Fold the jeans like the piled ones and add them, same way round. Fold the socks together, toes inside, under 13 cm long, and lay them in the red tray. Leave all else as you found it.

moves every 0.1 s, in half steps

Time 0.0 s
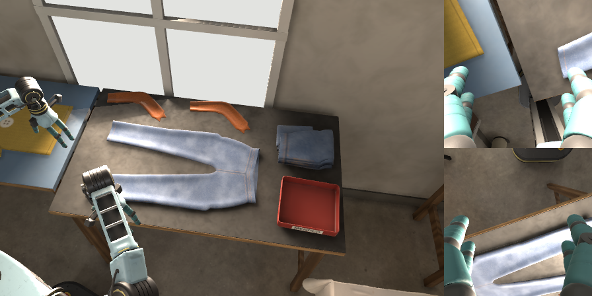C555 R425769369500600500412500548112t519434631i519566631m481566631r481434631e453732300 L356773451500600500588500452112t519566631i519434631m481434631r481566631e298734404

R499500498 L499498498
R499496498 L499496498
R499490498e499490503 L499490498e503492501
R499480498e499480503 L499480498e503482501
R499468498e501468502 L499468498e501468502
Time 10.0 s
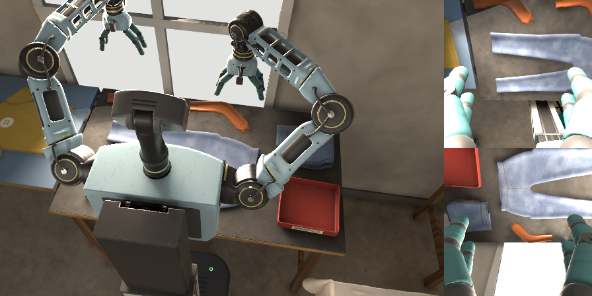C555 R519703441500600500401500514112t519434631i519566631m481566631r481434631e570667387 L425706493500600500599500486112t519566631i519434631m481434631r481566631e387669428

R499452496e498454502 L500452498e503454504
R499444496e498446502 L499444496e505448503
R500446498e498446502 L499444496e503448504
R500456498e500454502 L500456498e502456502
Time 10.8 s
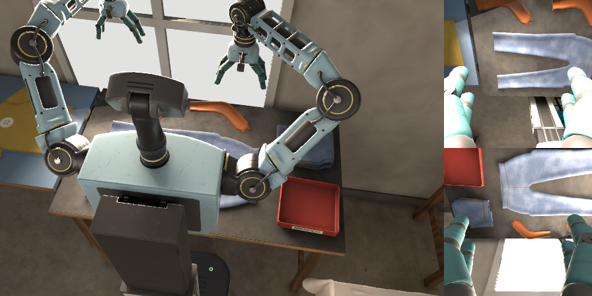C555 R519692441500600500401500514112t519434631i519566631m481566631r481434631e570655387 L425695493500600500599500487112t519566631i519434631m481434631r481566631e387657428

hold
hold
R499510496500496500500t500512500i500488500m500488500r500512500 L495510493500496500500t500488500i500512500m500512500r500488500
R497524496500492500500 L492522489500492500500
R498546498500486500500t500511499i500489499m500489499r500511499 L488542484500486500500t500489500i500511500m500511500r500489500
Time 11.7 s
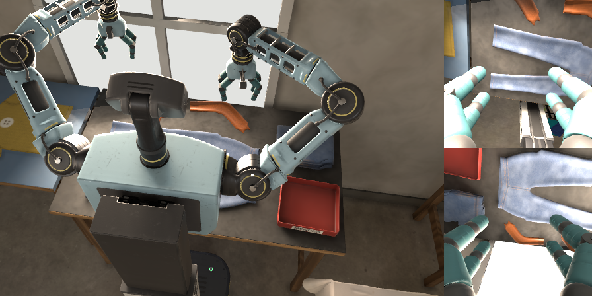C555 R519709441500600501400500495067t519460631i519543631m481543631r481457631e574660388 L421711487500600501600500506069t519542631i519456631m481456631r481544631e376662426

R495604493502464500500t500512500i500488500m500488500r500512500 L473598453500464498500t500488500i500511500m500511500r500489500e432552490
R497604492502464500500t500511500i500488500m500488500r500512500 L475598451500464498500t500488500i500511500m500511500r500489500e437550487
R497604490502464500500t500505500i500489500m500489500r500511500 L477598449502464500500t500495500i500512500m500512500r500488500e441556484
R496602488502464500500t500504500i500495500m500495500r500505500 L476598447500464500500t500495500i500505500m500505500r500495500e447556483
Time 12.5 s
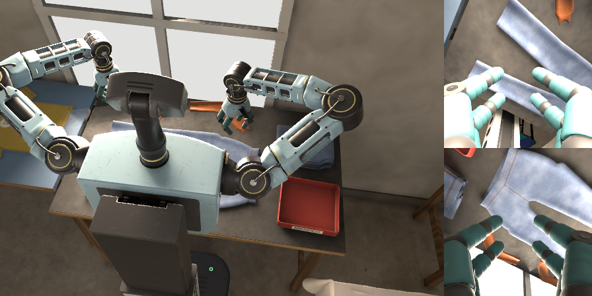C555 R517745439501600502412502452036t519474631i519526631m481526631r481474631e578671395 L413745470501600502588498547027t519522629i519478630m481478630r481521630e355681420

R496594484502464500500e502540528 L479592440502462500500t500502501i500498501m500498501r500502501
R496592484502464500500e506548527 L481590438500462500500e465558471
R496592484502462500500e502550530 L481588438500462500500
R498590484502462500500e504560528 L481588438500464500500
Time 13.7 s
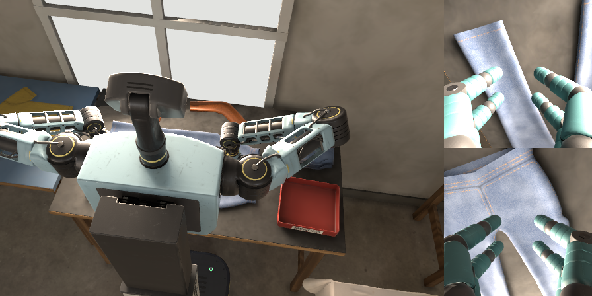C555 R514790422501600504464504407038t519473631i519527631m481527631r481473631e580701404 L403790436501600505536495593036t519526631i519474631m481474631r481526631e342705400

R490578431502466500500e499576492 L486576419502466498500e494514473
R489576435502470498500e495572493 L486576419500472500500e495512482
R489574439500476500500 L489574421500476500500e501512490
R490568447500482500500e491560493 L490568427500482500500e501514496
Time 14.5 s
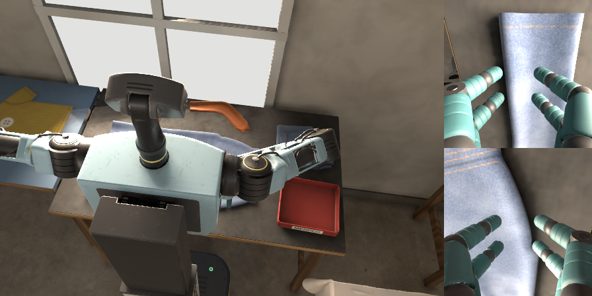C555 R511811405501600505486505401038t519473631i519527631m481527631r481473631e578721402 L400811415501600505514495599036t519526631i519474631m481474631r481526631e341709396

L498508488
R500502498
hold
hold
R502500498
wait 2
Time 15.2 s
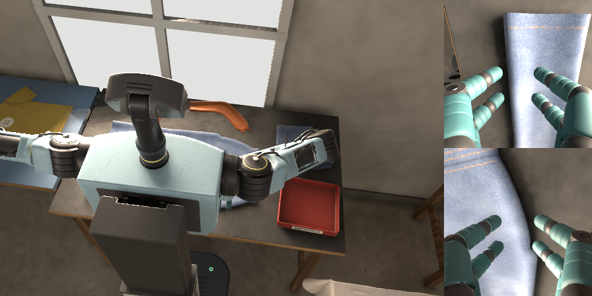C555 R511812405500600505486505401038t519473631i519527631m481527631r481473631e578722402 L400812414501600505513495599036t519526631i519474631m481474631r481526631e341710396

R500504498 L500504500
R500510498 L500510500
R500520498 L500520500
R502528498 L502526500
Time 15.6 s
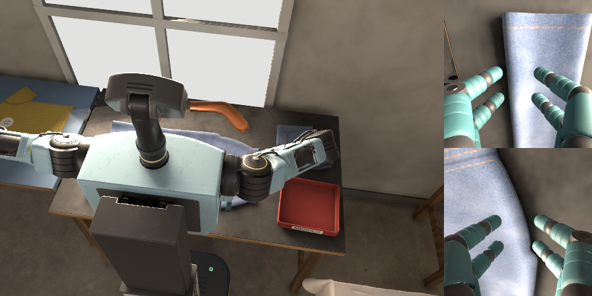C555 R510814405500600505486505401038t519473631i519527631m481527631r481473631e578723402 L399814414501600505513495599036t519526631i519474631m481474631r481526631e341711397

R502534498 L502532500
R502534498 L502532500
R500528498 L500528498
R500520500 L500520498
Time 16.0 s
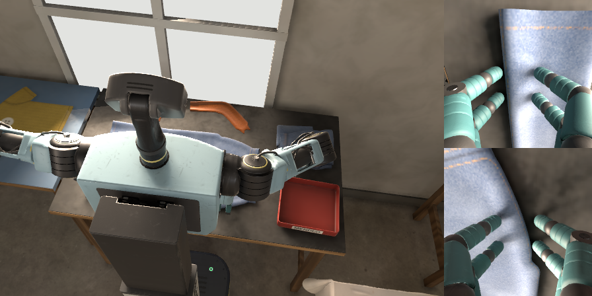C555 R511820405501600505486505401038t519473631i519527631m481527631r481473631e576726402 L400820415501600505513495599035t519526631i519474631m481474631r481526631e343714401

hold
hold
hold
hold
R500506502t500505500i500496500m500496500r500505500 L500506502t500495500i500504500m500504500r500494500
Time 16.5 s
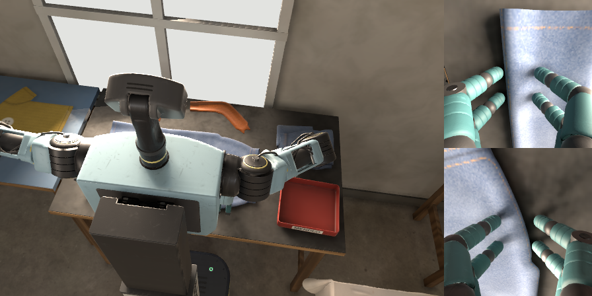C555 R511820405500600504486504401037t519473631i519526631m481526631r481473631e576726403 L400820414501600505514495599035t519526631i519475631m481475631r481526631e343714402

R501506504 L501506504500500500500
R501506506t500505500r500505500 L501504506t500495500
R501506508t500505500i500496500m500496500r500505500 L501504508t500495500i500504500m500504500r500494500
R503504508500498500500t500506500m500496500r500505500 L501504508t500495500m500504500r500494500
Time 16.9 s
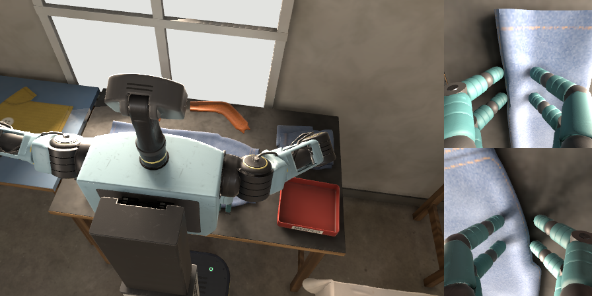C555 R511820406501600504486504401034t519477631i519526631m481523631r481476631e576726403 L400820415501600504514496599030t519521631i519475631m481478631r481522631e343714402

R503504508i500500501m500496500r500506500 L501504508t500495500i500500501m500504500r500494500
R503504506t500506500m500496500r500505500 L501504506t500495500i500499500m500504500r500494500
R501504506t500506500i500501500m500496500r500505500 L501502504498500500500t500495500m500504500r500494500
R501504506t500506500m500495500r500506500 L501502504t500494500m500504501r500494500
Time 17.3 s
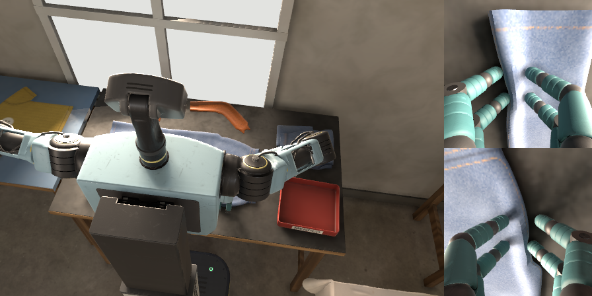C555 R511820407501600504487504401029t519482632i519528631m481520631r481481631e576725403 L400820416501600504514496599025t519516631i519474631m481482631r481517632e344714403

R501504506498500500500t500506499 L501502504t500494500m500504501r500494500
R501502504t500506500i500499500m500495500r500506500 L500502502t500494500m500505500r500494500
R500502502t500506500m500495500r500506500 L500502502t500494499m500506499r500494499
Rt500506500m500495500r500506500 Lt500494499m500507499r500494499
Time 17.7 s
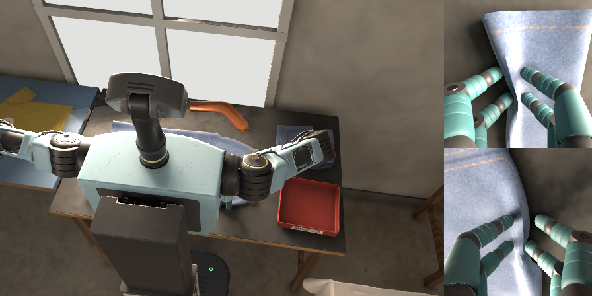C555 R511820408501600504487504401024t519488632i519527631m481515631r481487632e576725403 L400819418501600504513496599019t519510632i519475631m481487631r481511632e344714403

Rt500501500m500495500r500506500 Lt500494500r500494500
Rt500500499m500494500r500507499 Lt500495500m500505500r500494500
Rm500494500r500507499 Lt500495500m500506500r500494500
Rm500494500r500502499 Lt500494499r500498499
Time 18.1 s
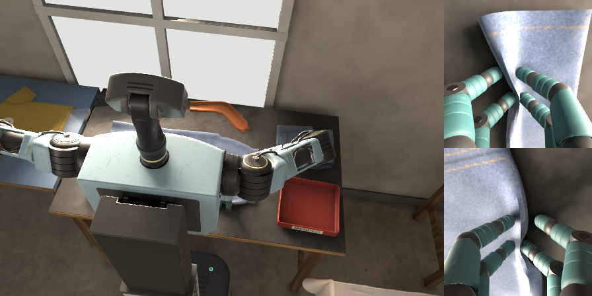C555 R511819409501600504487504401022t519489631i519527631m481509632r481489632e576725403 L400819418501600504513496599013t519504632i519475631m481490633r481508633e344714403

Rm500494500 Lm500508499
Rm500494499 Lm500509498
Rm500493499 Lt500495497i500509498m500512494r500488495
Rt500505498i500491498m500490496r500511496 Lt500485490i500526490m500527483r500471484
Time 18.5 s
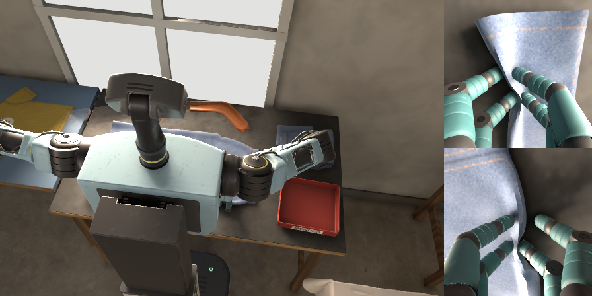C555 R511819408500600504487504401023t519488631i519527631m481506632r481487632e576725403 L400819418501600504514496599003t518499630i519479630m481493632r481509632e344714403

Rt500516493i500474491m500476485r500527486 Lt500477484i500538480m500538470r500459471
Rt500524485i500461480m500464471r500540472 Lt500477483i500536478m500541465r500457466
Rt500522485i500465479m500460466r500544467 Lm500541466
Rt500520487i500471482
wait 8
R502498502 L498498500
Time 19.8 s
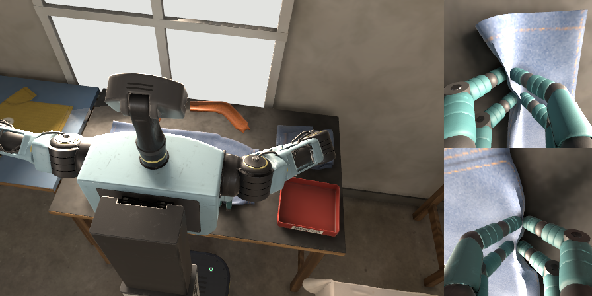C555 R511820408500600504487504401000t519497627i519513627m481505631r481488632e576725403 L400819418501600504514496599000t518498629i519482629m481493632r481508632e344714403

R503490504 L498490502
R503478508 L499480506
R501466510e507476503 L499470510
R502458516e508472503 L500462516
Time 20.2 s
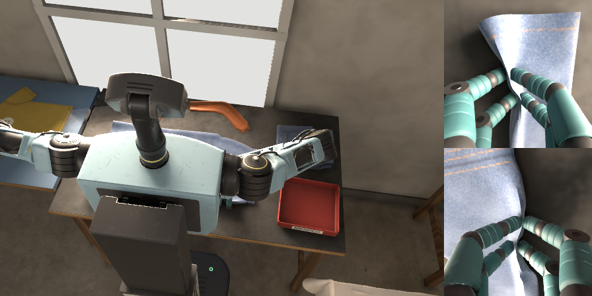C555 R511816410500600503487503401000t519497627i519513627m481505631r481488632e577723403 L400817419501600504514496599000t518497629i519482629m481493632r481508632e343713402

R505452520e510466503 L501458522
R505450523 L502458528
R506450527 L505458534498500500500
R505452532498500500500 L506460540
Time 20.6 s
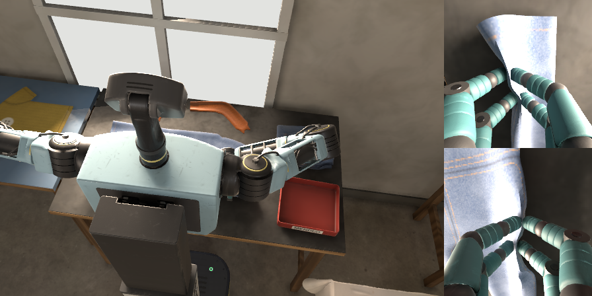C555 R512808414500600503487503401000t519497627i519513627m481505631r481488632e579717403 L400810423501600503514497599000t518497629i519482629m481493632r481508632e342710400

R505452536 L507462546
R505454538496500501500 L507464549498500500500
R508458541496500501500 L505468552496500501500
R508464541496500501500 L508474553496500501500
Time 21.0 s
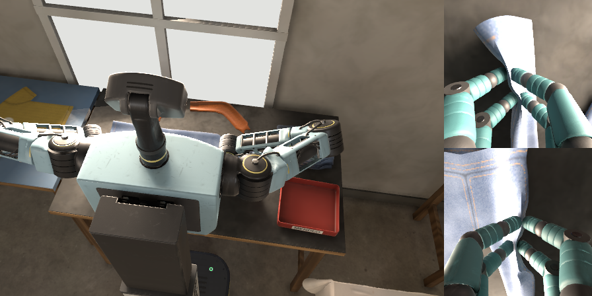C555 R512800420500600501487501401000t519497627i519513627m481505631r481488632e580713403 L401803432501600501513499599000t518497629i519482629m481493632r481508632e343709402

R508468543496500501500 L508480555496500501500
R508472543496500501500 L510484555496500501500
R508476543494500501500i500471482 L508486555494500503500
R507478546494500501500e492480515 L508488555
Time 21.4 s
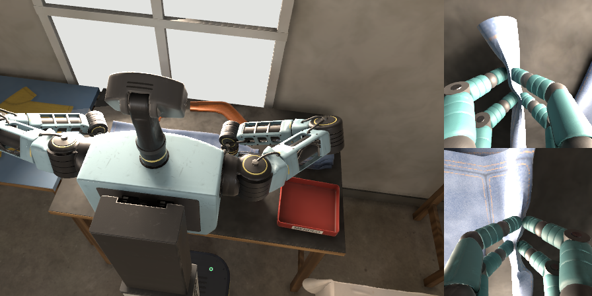C555 R514795428500600499487499401000t519497627i519513627m481505631r481488632e580709404 L403800442500600498514502599000t518497629i519482629m481493632r481508632e345709408

R507480548494502501500 L508490555494500501500
R507482548494500501500 L508492559494500501500
R509484547494500501500 L508494557494500501500
R508490543494500501500 L508494553494500501500
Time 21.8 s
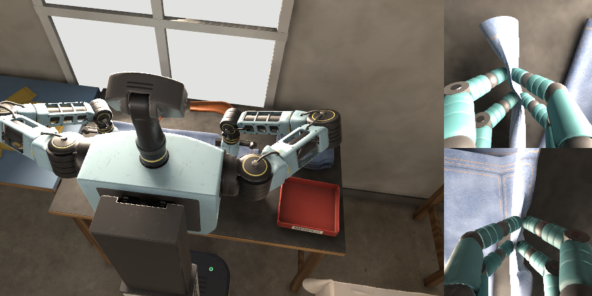C555 R515792436499600494487494401000t519497627i519513627m481505631r481488632e578707407 L404799452499600494514506599000t518497629i519482629m481493632r481508632e349710415

R508492539496500501500 L507496546496500501500
R507494531496500501500 L505496536496500501500
R505496521 L504498526
hold
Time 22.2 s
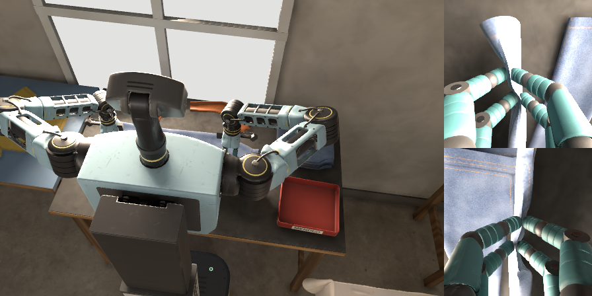C555 R516791442499600491487491401000t519497627i519513627m481505631r481488632e576707409 L405799459499600491514509599000t518497629i519482629m481493632r481508632e352711420

hold
R502500500
hold
hold
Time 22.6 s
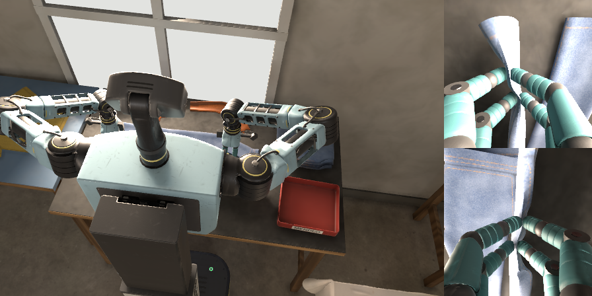C555 R516791443499600491487491401000t519497627i519513627m481505631r481488632e576707410 L405799459499600491514509599000t518497629i519482629m481493632r481508632e352711420

hold
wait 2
R502498502498500500500 L501498504
R503500508 L502498512498500502500
R505502518494500501500 L503500522496500503500
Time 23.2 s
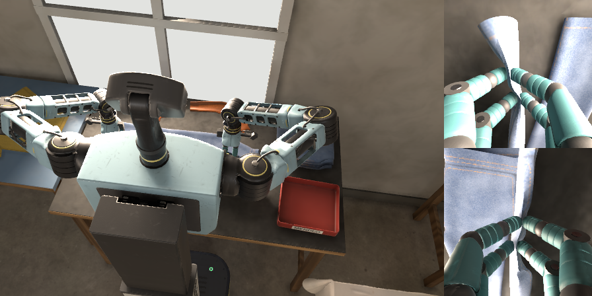C555 R516791444499600491487491401000t519497627i519513627m481505631r481488632e575707410 L405799460499600491514509599000t518497629i519482629m481493632r481508632e353711421

R506504525492500501500 L505500532494500501500
R505506536492500501500 L506502542492500501500
R506508540490500501500 L507502548492500501500i500536479
R506512542490500501500 L507502549494500501500
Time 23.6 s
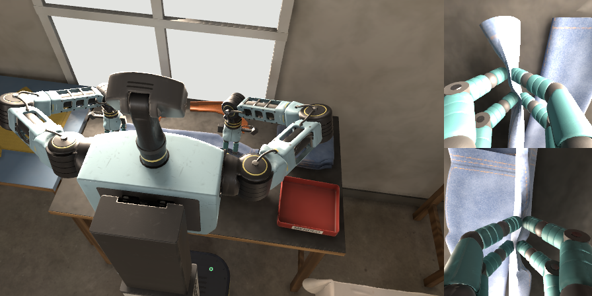C555 R516792449498599485487485402000t519497627i519513627m481505631r481488632e572708413 L406799467498599486514514598000t518497629i519482629m481493632r481508632e357712426

R508514543490500503500 L507504549494500501500
R508518541490500503500t500519488 L507506549494500501500
R508520541490500501500 L509508549494500501500
R508524541490500501500 L509514549494500503500e552510539
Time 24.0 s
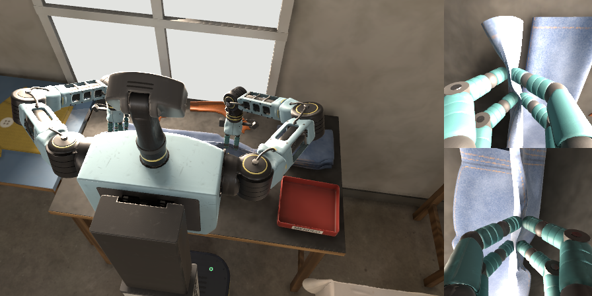C555 R518795457497598479487479403000t519497627i519513627m481505632r481489632e567711417 L407800476498598482514518597000t518497629i519482629m481493632r481508632e364714432

R506528542490500501500 L507520548494500503500t500478484
R506534542492502501500 L507524548496500503500
R506538540492500501500 L508526545496500501500
R507540535494500501500 L508528541
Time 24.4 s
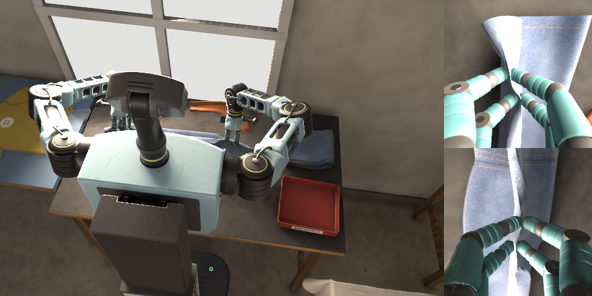C555 R519801464496596473487472405000t519497627i519513627m481505632r481489632e560716421 L409805484497598478513522597000t518497629i519482629m481493632r481508632e373717438

R507542533496500501500 L508530539
R507542531498500500500 L507532535
R504542530498500500500 L507532531
R503540524 L504530528
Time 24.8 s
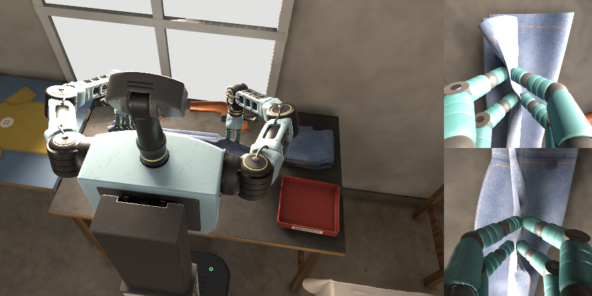C555 R520808470495595469487469406000t519497627i519513628m481505632r481489632e551721424 L410810491497597477513523596000t518497629i519482629m481493632r481508632e383722441

R503536518 L503528522
R502528512 L504520516
R501520508 L503514510
hold
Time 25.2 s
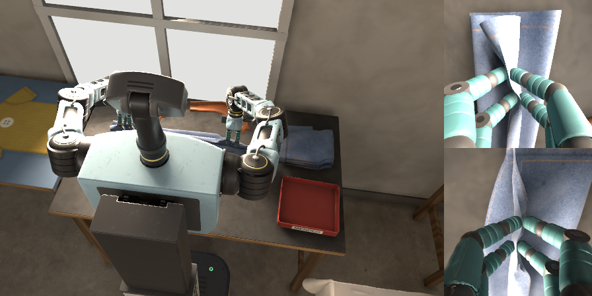C555 R520814473495595469487469406000t519497627i519513628m481505632r481489632e544726425 L410815495497597477513523596000t518497629i519482629m481493632r481508632e390725442

R502504500 L500502500
hold
hold
hold
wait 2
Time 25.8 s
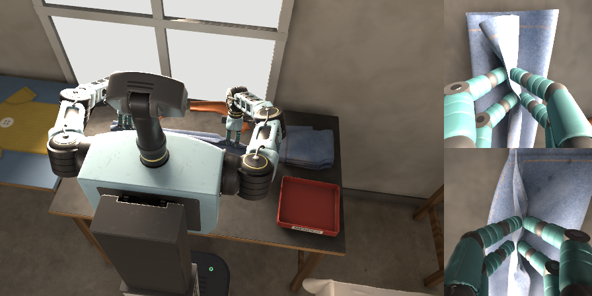C555 R520815474496595470487469406000t519497627i519513628m481505632r481489632e544726425 L410815495497597478513522597000t518497629i519482629m481493632r481508632e390726442

R501496494 L499496496
hold
L499496494
hold
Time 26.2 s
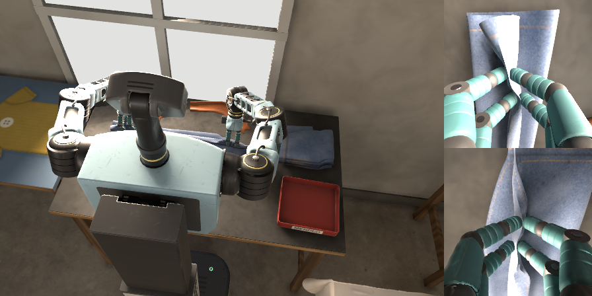C555 R520814473496595470487469406000t519497627i519513628m481505632r481489632e544726425 L410815495497597478513522597000t518497629i519482629m481493632r481508632e390725442

hold
hold
R502498502502500500500i500471482m500460466r500542468 L502496502502500500500t500479484i500535479r500459467
R503498506504500499500t500509494i500480490m500472479r500531480 L503496508504500499500t500490492i500527487m500529479r500470480
R503498508508500499500t500490502i500499500m500499495r500505495 L503496510508500499500t500513501i500507498m500502495r500497495
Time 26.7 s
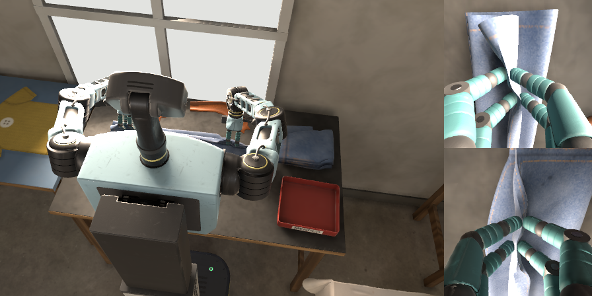C555 R520814474496595470487470405000t519497627i519513628m481506632r481489632e544726425 L411815495497598479514521597000t518498628i519482629m481493632r481508632e390725442

R501496510508500499500t500476504i500514503m500521499r500485499 L501496510508500499500t500529503i500491502m500481499r500518500
R501496510510500499500t500473504i500518504m500524500r500480500 L501496510508500499500t500530503i500486502m500478499r500523500
R501496510508500499500t500482502m500523501r500480501 L502496512508500499500m500479500r500521500
R501498510508500499500t500494500i500507501m500510500r500491500 L502496512510500499500t500507500i500493501m500490500r500510500
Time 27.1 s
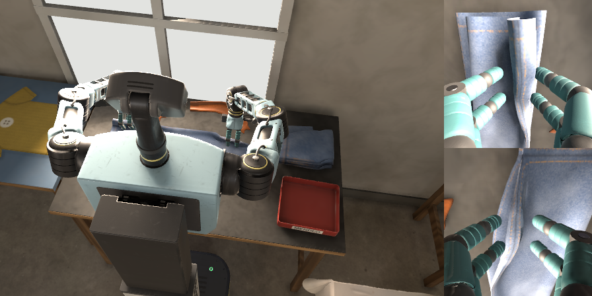C555 R520814476497597475487475404039t519471631i519527631m481527631r481473631e545725425 L411815498498599483514517598039t518528631i519473631m481474631r481527631e389725442

R501498510508500499500r500498500 L504496512510500499500i500498500m500497500r500502500
R501498510510500499500m500499500 L502496512510500499500
R503498510510500499500 L503496510508500499500
R503498510510500499500 L503496510508500499500
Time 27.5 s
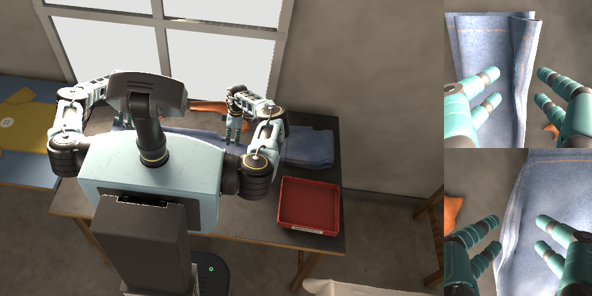C555 R521814479497598480487480403042t519471631i519529631m481529631r481471631e546724425 L411814501499599488514512598042t518529631i519471631m481471631r481529631e389724442

R503496510508500499500 L503498510508500499500
R501496510508500499500 L501498510508500499500
R501496510508500499500 L501498510508500499500
hold
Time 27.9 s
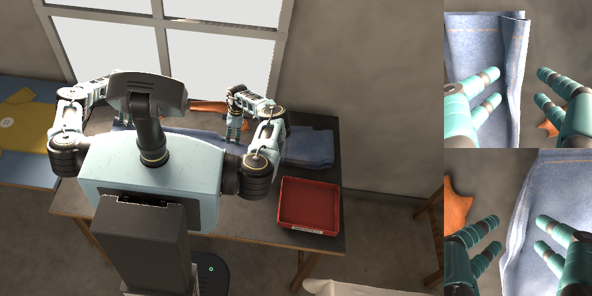C555 R521814480498599484487484402042t519471631i519529631m481529631r481471631e547724425 L411814503499600492514508599042t518529631i519471631m481471631r481529631e388724442

L500496502504500499500
hold
hold
hold
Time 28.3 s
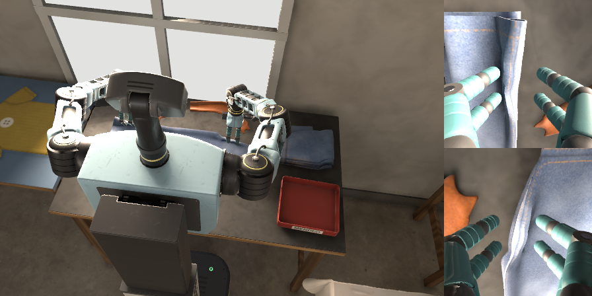C555 R521814481498599486487486402042t519471631i519529631m481529631r481471631e547723425 L412814504500600494514506599042t518529631i519471631m481471631r481529631e388724442

R501490496502500500500t500499500i500501500m500501500r500499500 L499490496502500500500t500501500i500499500m500499500r500501500
R501478494504498501500 L499478494504502499500
R503460490508494501500 L497462490506506499500
R504446485508492501500i500501500 L496450486506508499500
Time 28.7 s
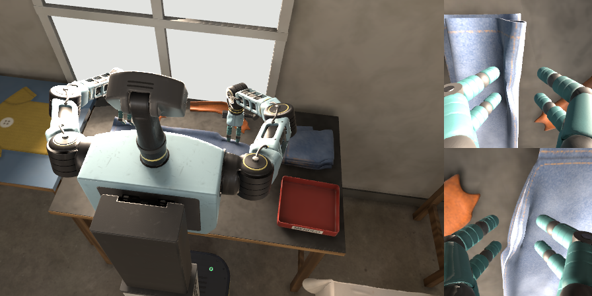C555 R521810481498599489489489401043t519470631i519529631m481530631r481470631e551721425 L411810503500600497516503599043t518530631i519470631m481470631r481529631e384722442

R505442481510488501500e547454489 L494446485506514499500
R507444479508484501500 L492450485506518499500
R511456476506478501500 L490462485504522499500
R517466475506472501500 L488472486502526500500
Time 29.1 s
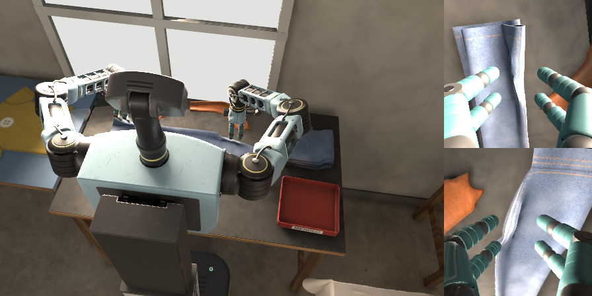C555 R523801478499600494499494400044t519470631i519530631m481530631r481470631e559713422 L410802501500600501526500596043t518530631i519470631m481470631r481530631e376716439

R521472475504468501500 L486480484500532500500
R525476474504464501500 L482482486498536500500
R529478474504460499500 L480484487498540500500
R530482471504458499500 L480486487500542500500
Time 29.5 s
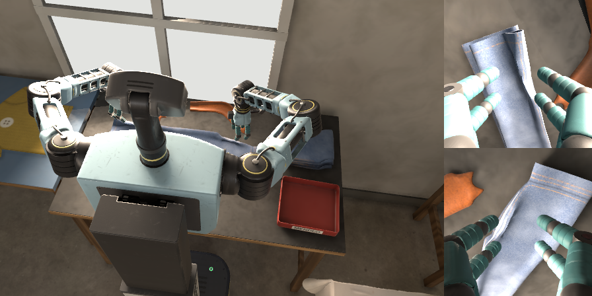C555 R527797474500600497521498402044t519470631i519530631m481530631r481470631e566710418 L407800499500600500547500588043t518530631i519470631m481470631r481530631e372714438

R532484471502456500500 L480490487500544500500
R532486471502454500500 L478492487500546500500
R533490473502454500500 L478494489500546500500
R533492473502454502500 L478494489500544500500
